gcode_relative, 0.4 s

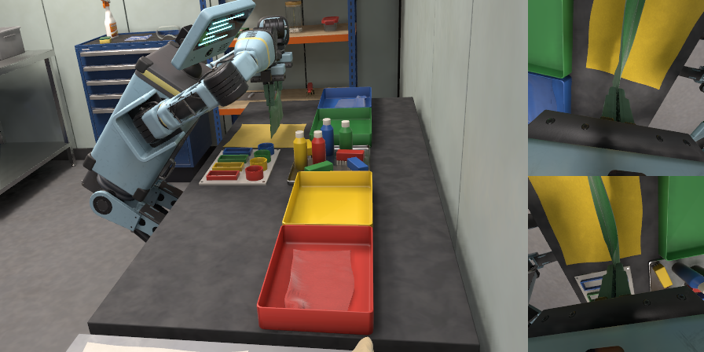R 447 -78 149, 1 0 -100, 100 -2 1, 3. L 451 119 149, 0 1 -100, -100 2 0, 3. Base. Camera 710 -1767 618, -16 90 -39, 99 14 -8

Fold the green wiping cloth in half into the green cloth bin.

T1 G91 G1 X9.9 Y-1.3 Z-1.1 A0.0 B0.0 C0.0 S5.4
T2 G91 G1 X10.3 Y-1.2 Z-1.4 A0.0 B0.0 C0.0 S4.8
